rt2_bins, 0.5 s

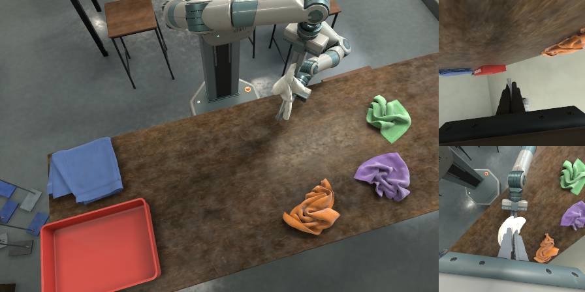R 571 109 417, 0 0 -100, 80 61 0, 5. L 621 67 170, 65 -73 -21, 74 67 0, 3. Base. Camera 1141 -300 1238, -40 7 -91, 27 96 -4

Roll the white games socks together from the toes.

0 130 126 133 128 128 56 247 128 128 128 128 128 128 255 128 128 128
